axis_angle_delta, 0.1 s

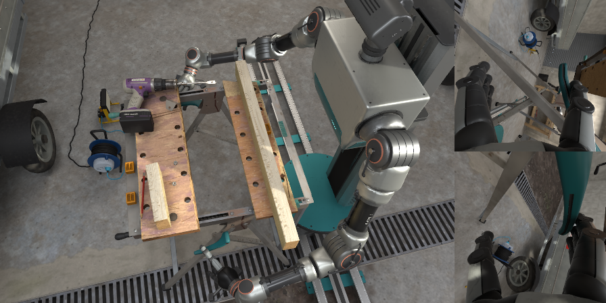R 619 -396 581, 46 71 -54, 29 46 84, 126, tips 0 -75 145, 23 77 145, 0 77 145, -23 74 147. L 595 312 511, 49 -79 -37, 19 -31 93, 126, tips 0 79 143, 23 -74 147, 0 -74 147, -23 -74 147. Camera 578 664 1817, -9 -53 -85, -98 18 -1

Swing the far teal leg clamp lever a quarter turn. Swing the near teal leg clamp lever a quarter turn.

right position: -0.3 0.0 -3.7; rotation: -0.84 0.41 -0.37 0.6; thumb: 0.0 0.0 0.0; index: 0.0 -0.3 0.1; middle: 0.0 -0.5 0.2; ring: 0.0 0.0 0.0
left position: -2.3 0.0 -2.9; rotation: 0.83 0.55 0.05 0.4; gripper: 12.1; thumb: 0.0 -0.5 0.2
